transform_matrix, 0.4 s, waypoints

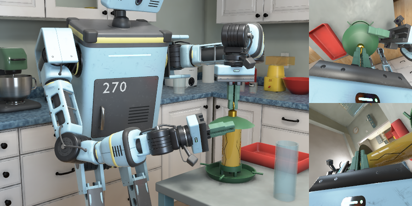R 551 117 167, 44 87 20, -31 36 -88, 5. L 512 158 222, -1 0 -100, -42 -91 1, 4. Base. Camera 1385 -596 422, -86 48 -17, 48 88 0
right matrix: 0.842 -0.311 0.440 0.551 -0.323 0.362 0.874 0.117 -0.432 -0.879 0.205 0.167; gripper: 0.005
left matrix: 0.907 -0.422 -0.006 0.512 -0.422 -0.907 -0.004 0.158 -0.003 0.006 -1.000 0.222; gripper: 0.004
base: 0.000 0.000 0.000

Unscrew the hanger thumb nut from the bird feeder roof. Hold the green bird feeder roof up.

right matrix: 0.843 -0.313 0.438 0.550 -0.320 0.363 0.875 0.118 -0.432 -0.878 0.206 0.168; gripper: 0.000
left matrix: 0.892 0.451 -0.011 0.513 0.451 -0.893 -0.004 0.159 -0.011 -0.002 -1.000 0.221; gripper: 0.001
